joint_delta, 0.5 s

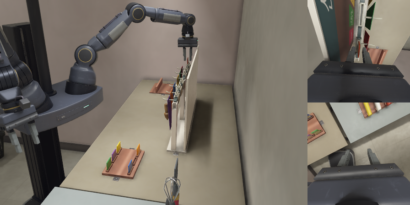R joints 5 8 -24 123 -14 28 -21, 366 -369 222, 25 0 -97, 1 -100 0, 54. L joints 39 38 -23 47 3 78 -123, 406 676 288, 3 2 -100, -93 -38 -4, 22. Torso joints 567. Base. Camera 1155 -795 717, -51 76 -40, 83 56 0

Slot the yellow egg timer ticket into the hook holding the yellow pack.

L478471497506488525513500 B500500500
